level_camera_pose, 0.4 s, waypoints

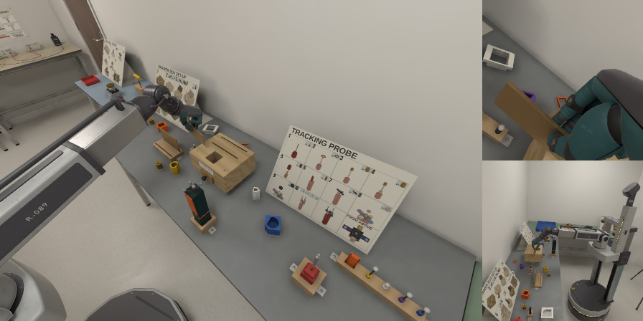R -234 536 756, -1 100 0, 69 1 72, 1, tips 16 38 122, 23 55 121, 7 53 123, -8 29 66, -17 31 58. Base. Camera 756, -4 70 71, 100 6 0
R442634439499600500569501572001t500500500i500500500m500500500r500500500l500500500 B500500500

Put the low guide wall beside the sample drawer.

R464635429500600501569500572000t501509497i499497499m500495498r500500498l501500501
